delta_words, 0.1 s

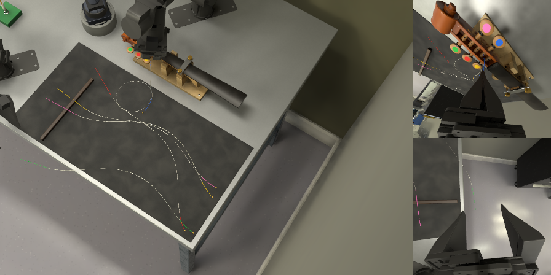R -450 1179 488, 29 84 -46, -39 -34 -86, 75. L -111 1206 742, -10 95 -31, 99 10 0, 0. Camera 1290, 3 92 38, 100 -3 0

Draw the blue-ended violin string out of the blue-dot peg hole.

L up 16 near 1 tipaway 0
